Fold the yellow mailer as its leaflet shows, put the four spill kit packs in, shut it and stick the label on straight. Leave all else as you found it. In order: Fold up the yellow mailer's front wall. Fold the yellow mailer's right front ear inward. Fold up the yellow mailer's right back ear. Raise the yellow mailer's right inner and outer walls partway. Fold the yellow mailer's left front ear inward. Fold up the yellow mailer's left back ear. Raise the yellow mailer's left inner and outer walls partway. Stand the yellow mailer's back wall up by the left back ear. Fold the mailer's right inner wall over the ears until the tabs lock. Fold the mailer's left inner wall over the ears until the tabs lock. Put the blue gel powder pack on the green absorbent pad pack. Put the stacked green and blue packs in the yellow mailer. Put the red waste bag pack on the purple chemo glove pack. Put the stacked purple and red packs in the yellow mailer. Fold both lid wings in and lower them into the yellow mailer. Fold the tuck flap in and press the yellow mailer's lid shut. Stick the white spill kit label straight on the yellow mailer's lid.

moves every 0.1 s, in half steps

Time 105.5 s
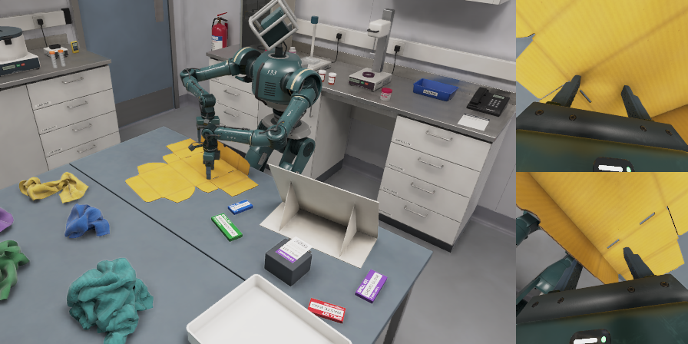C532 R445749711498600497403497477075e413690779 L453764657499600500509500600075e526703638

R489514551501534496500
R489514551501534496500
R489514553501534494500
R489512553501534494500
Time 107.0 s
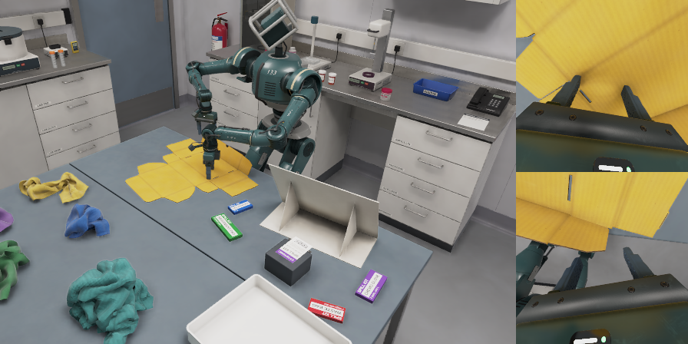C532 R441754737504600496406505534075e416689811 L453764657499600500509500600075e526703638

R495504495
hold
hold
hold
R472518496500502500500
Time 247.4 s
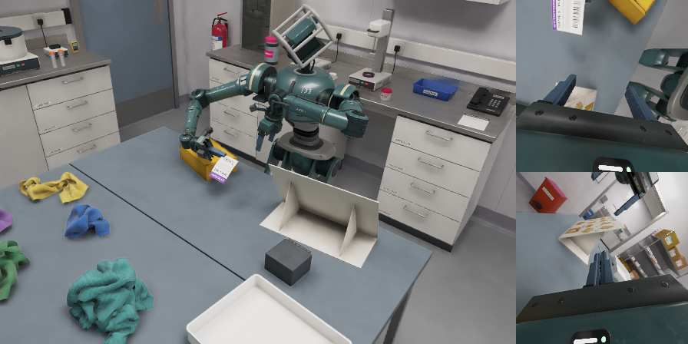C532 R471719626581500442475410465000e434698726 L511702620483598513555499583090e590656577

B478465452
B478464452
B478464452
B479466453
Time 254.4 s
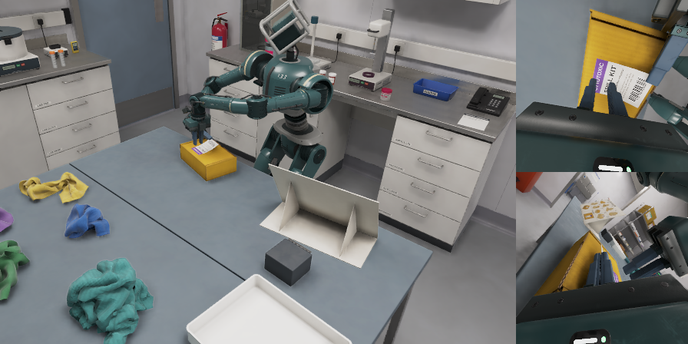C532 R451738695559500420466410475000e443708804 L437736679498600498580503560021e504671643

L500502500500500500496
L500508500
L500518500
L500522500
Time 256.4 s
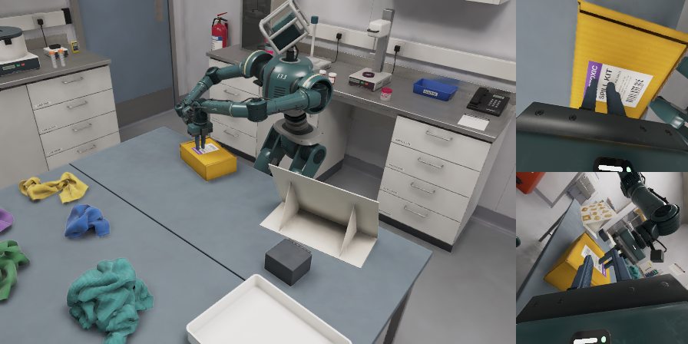C532 R437728714559500419466409475034e444697815 L440743680498600498580503560017e505674643

R455444565 L537504527
R470466540 L526520518
R488488515 L509524507
L500516502
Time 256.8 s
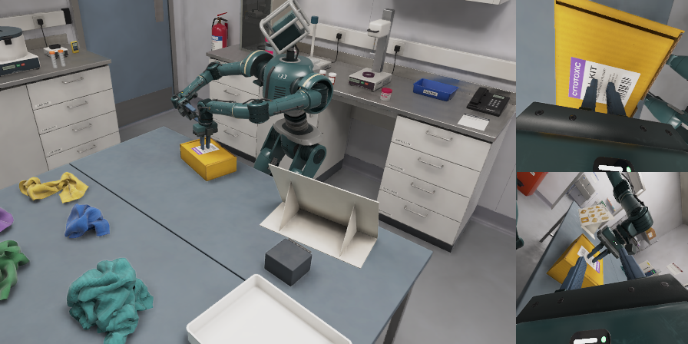C532 R431720723559500419466410474060e445692820 L445745684497600498580503560018e506675641

L500512502
L509498507
L522482517e503480492
L533484525
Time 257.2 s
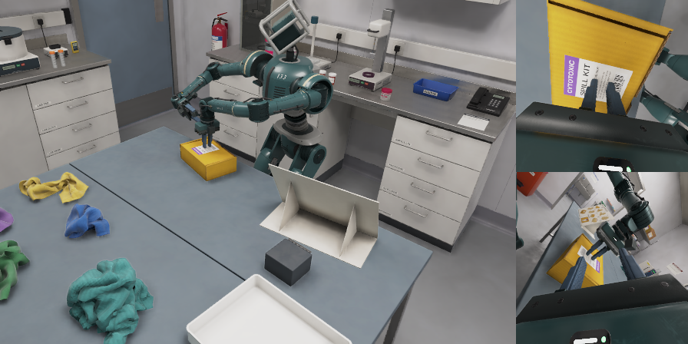C532 R431720723559500419465410475060e445692820 L447744686498600498580503560017e506673640

L537504527
L526520520
L509524507
L500516500
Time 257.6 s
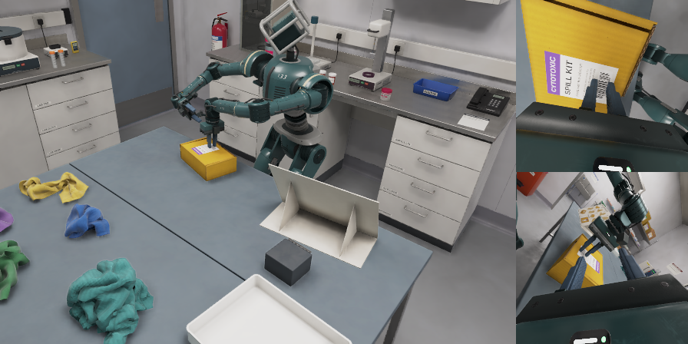C532 R431720723559500419466410475060e445692820 L453745690497600498580503560017e507674639

L500510500
L500488500
L498458498500500500540
L495432479500500500540
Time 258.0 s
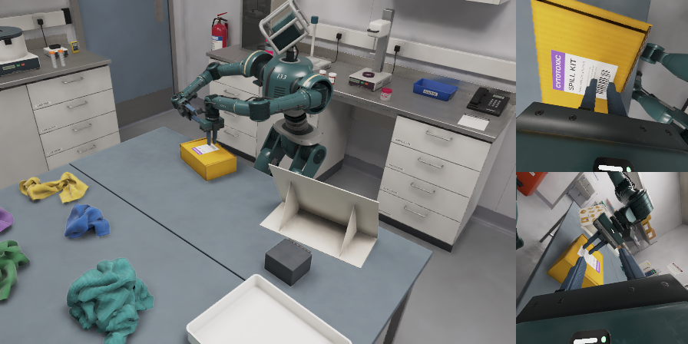C532 R431720723559500419465410475060e445692820 L452739689498600498580503560024e507672639

L496428457500500500540
L491432444500500500540e522460473
L491434446500500500540e519460478
L494456467500500500540
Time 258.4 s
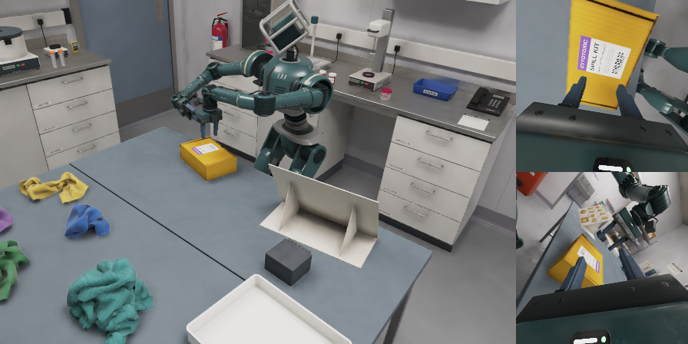C532 R431720723559500419466410475060e445692820 L451725678497600498580503560060e511664634

L500486488500500500535
L500500498
hold
hold
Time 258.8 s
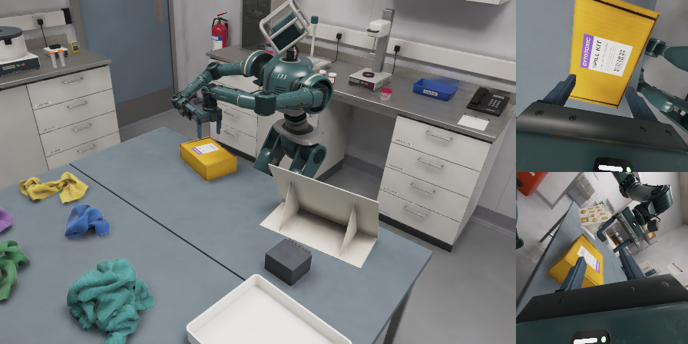C532 R431720723559500419466410475060e445692820 L451724678498600498580503560090e512663633

hold
hold
hold
hold
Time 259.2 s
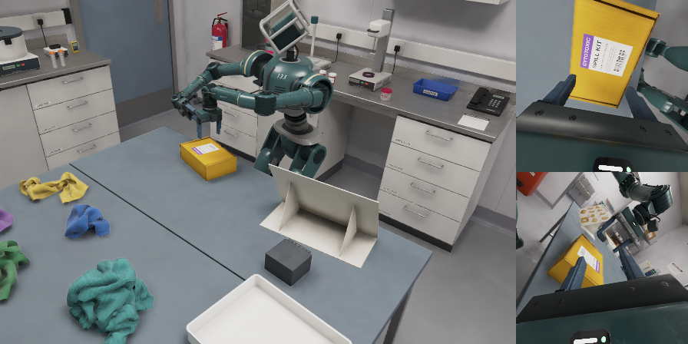C532 R431720723559500419466410475060e445692820 L451724678498600498580503560090e512663633

hold
hold
hold
hold
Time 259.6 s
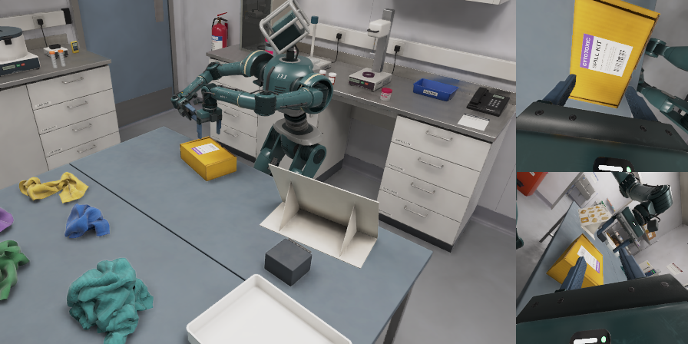C532 R431720723559500419466410475060e445692820 L451724678498600498580503560090e512663633

done
